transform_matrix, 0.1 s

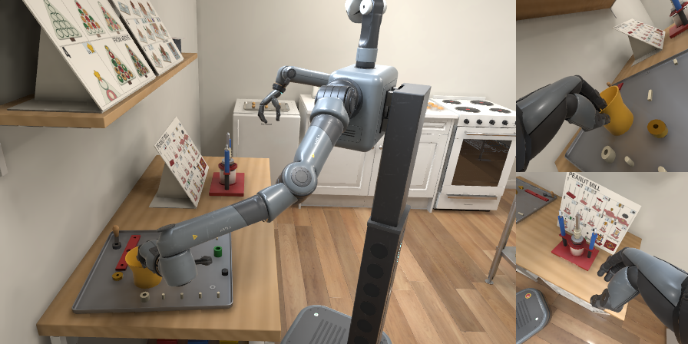R 514 -255 273, -32 13 -94, 83 51 -21, 40, tips 17 18 124, 26 75 125, 6 75 124, -15 75 121. L 388 670 84, 46 -17 -87, -81 32 -49, 2, tips 17 -37 124, 24 -55 125, 6 -56 125, -13 -40 67. Base. Camera -257 1271 739, 44 -81 -40, -87 -49 3
right matrix: -0.452 0.833 -0.319 0.514 0.850 0.511 0.130 -0.255 0.271 -0.212 -0.939 0.273; gripper: 0.040; thumb: 0.017 0.018 0.124; index: 0.026 0.075 0.125; middle: 0.006 0.075 0.124; ring: -0.015 0.075 0.121
left matrix: -0.366 -0.810 0.458 0.388 -0.931 0.322 -0.174 0.670 -0.007 -0.490 -0.872 0.084; gripper: 0.002; thumb: 0.017 -0.037 0.124; index: 0.024 -0.055 0.125; middle: 0.006 -0.056 0.125; ring: -0.013 -0.040 0.067
base: 0.000 0.000 0.000

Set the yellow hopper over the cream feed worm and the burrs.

right middle: 0.006 0.074 0.124; ring: -0.015 0.076 0.121
left gripper: 0.000; thumb: 0.017 -0.038 0.124; index: 0.024 -0.053 0.125; middle: 0.006 -0.055 0.125
